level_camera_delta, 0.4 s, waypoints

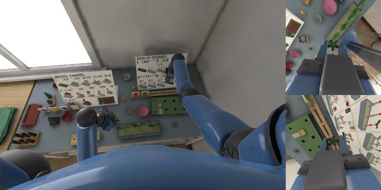R 191 784 582, -15 99 2, 16 0 99, 37. L -155 662 201, 29 94 20, 58 0 -82, 39. Base. Camera 945, 0 87 49, 100 0 0

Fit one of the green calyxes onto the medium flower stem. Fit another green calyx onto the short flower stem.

R497499500500500500463 L497500500500500500490 B500492500
